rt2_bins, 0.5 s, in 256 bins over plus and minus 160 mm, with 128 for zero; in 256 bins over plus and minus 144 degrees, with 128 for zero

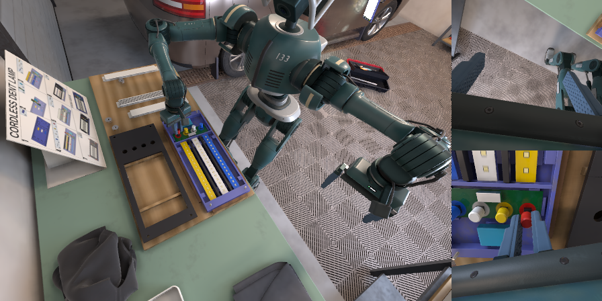R 445 -116 885, 0 0 -100, 100 1 0, 15. L 352 479 1101, 0 0 -100, 0 -100 0, 110. Base. Camera 748 365 1564, -47 -34 -82, -71 69 12

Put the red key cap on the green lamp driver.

0 129 128 121 128 128 128 255 128 128 128 128 128 128 0 128 128 128
